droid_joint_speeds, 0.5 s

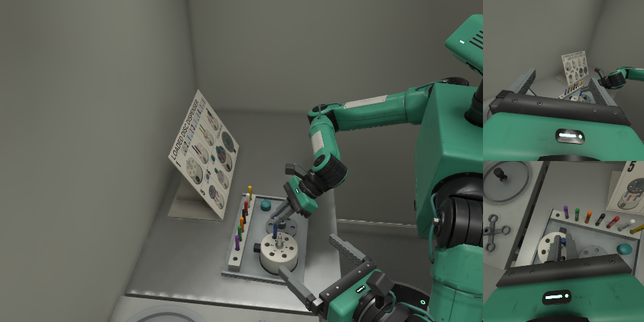R joints 64 13 -83 120 -153 86 67, 489 119 951, 59 37 -72, 54 -84 0, 11. L joints 0 36 66 137 -72 83 -15, 358 428 1217, 80 -59 -7, -60 -80 -3, 110. Torso joints 635. Base. Camera 330 859 1777, 26 -73 -63, -95 -31 -2

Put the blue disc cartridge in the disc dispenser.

[-0.09, 0.03, -0.12, -0.07, -0.15, -0.13, 0.03, 0.93, 0.00, 0.00, 0.00, 0.00, 0.00, 0.00, 0.00, 0.00, -0.001, 0.000, 0.000, 0.000]
